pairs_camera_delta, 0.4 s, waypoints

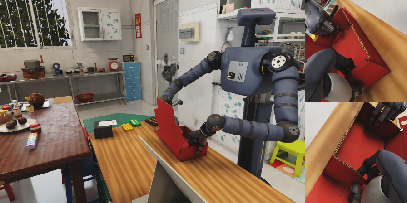R 137 203 1153, 7 95 30, 31 27 -91, 0, tips 18 37 106, 19 51 108, 6 45 62, -10 43 56, -22 42 51. L 222 248 944, -13 96 24, 33 27 -90, 3, tips 15 -37 123, 22 -55 124, 4 -55 122, -10 -44 54, -22 -42 50. Base. Camera 1299, -3 -96 -29

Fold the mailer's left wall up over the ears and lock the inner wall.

R: position x=+0 y=+3 z=+1 rotation rx=+0.0 ry=-0.1 rz=+0.3 thumb thumb_x=+1 thumb_y=+20 thumb_z=-14 index index_x=+5 index_y=-19 index_z=-17 middle middle_x=+0 middle_y=+0 middle_z=+0 ring ring_x=+0 ring_y=-1 ring_z=+0 little little_x=+0 little_y=+0 little_z=+0 | L: position x=+0 y=+5 z=+3 rotation rx=-2.1 ry=+1.1 rz=-4.5 grip=-3 thumb thumb_x=+2 thumb_y=-33 thumb_z=-17 index index_x=-2 index_y=+11 index_z=-5 middle middle_x=+1 middle_y=+13 middle_z=-8 ring ring_x=+0 ring_y=+0 ring_z=+1 little little_x=+0 little_y=+0 little_z=+0 | base forward=+0 left=+0 turn_left=+0.0
